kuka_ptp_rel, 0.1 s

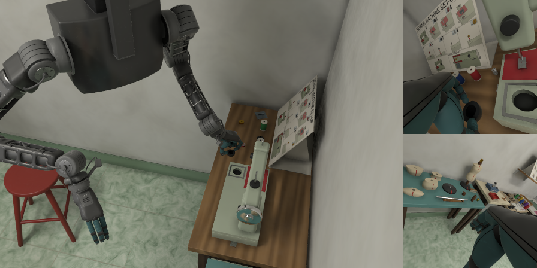R joints -16 57 -22 133 10 -63 55, 373 -258 269, 0 0 -100, 100 -1 0, 96, tips 15 -12 123, 21 106 124, 4 106 125, -13 107 122. L joints -43 12 2 109 -29 -70 105, 176 412 73, 1 0 -100, -7 -100 0, 19, tips 17 -23 107, 17 -69 108, 6 -44 65, -10 -42 58. Torso joints 559. Base. Camera 1165 -375 1355, -62 39 -68, 52 85 2

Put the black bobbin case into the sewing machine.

R: PTP_REL {A1 -0.08, A2 0.18, A3 0.15, A4 0.12, A5 0.14, A6 -0.02, A7 0.04}
L: PTP_REL {A1 1.31, A2 0.39, A3 -0.67, A4 0.00, A5 0.63, A6 -2.37, A7 1.20}
L: GRIP(3.8)
L: SET_middle({middle_x 0.0, middle_y -1.0, middle_z -1.6})
L: SET_ring({ring_x 0.0, ring_y -0.8, ring_z -1.8})
